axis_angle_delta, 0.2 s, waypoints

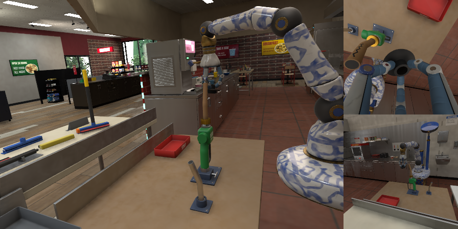R 514 -147 407, -2 -6 -100, -22 -97 6, 31, tips 0 -22 145, 22 12 146, -20 11 146. Base. Camera 280 871 527, 40 -89 -24, -92 -39 -8

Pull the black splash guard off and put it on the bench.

position: -0.8 -1.6 -6.0; rotation: -0.47 0.11 -0.87 5.1; gripper: 1.5; thumb: 0.0 1.1 -0.5; index: -1.8 -0.9 -0.9; middle: 1.7 -0.6 -0.8
base: 0.0 0.0 0.0
